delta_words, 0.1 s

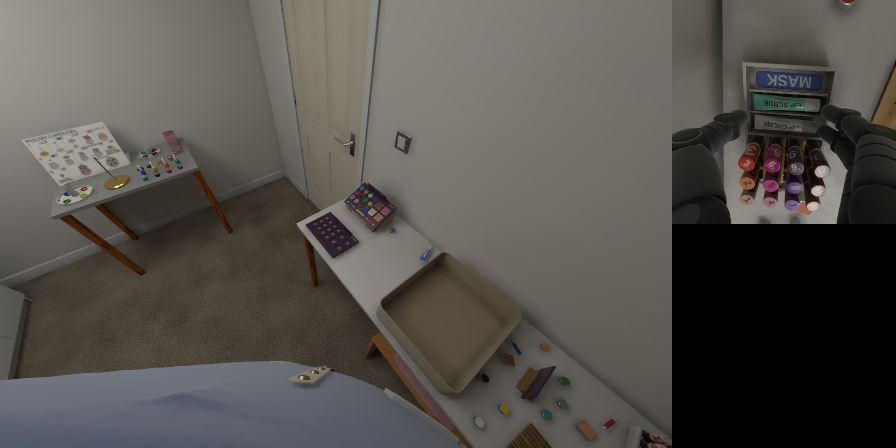R 967 903 -163, 9 100 -3, -76 5 -65, 97, tips 0 -60 177, 15 59 178, -15 59 178. Base. Camera 967, -1 76 65, 100 1 0

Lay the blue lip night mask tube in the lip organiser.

R left 2 up 14 near 1 tipaway 0 open 1t500500500i500500500m500500500 B500500500
